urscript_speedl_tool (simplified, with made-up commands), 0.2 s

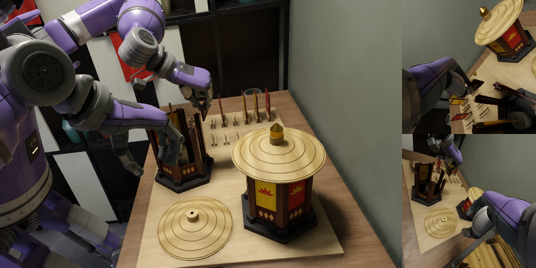R -126 279 367, 0 100 0, 77 0 64, 34, tips 15 22 124, 21 72 125, 4 71 125, -12 72 122. L -46 343 665, 9 95 30, -99 6 12, 0, tips 15 -41 124, 16 -56 125, 7 -45 63, -10 -43 56. Base. Camera 564, -8 54 84, 99 15 0

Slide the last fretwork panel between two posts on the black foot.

right: speedl(in_tool([0.000, 0.000, 0.000, 0.00, 0.00, 0.00]), a=5)
right: rq_move(163)
right: set_thumb([0.000, 0.000, 0.000])
right: set_index([0.000, 0.000, 0.000])
right: set_middle([0.000, 0.000, 0.000])
right: set_ring([0.000, 0.000, 0.000])
left: speedl(in_tool([0.053, 0.067, -0.065, 0.03, 0.04, 0.03]), a=5)
left: rq_move(254)
left: set_thumb([0.000, 0.000, 0.000])
left: set_index([0.000, 0.000, 0.000])
left: set_middle([0.000, 0.000, 0.000])
left: set_ring([0.000, 0.000, 0.000])
set_base([0.000, 0.000, 0.00])
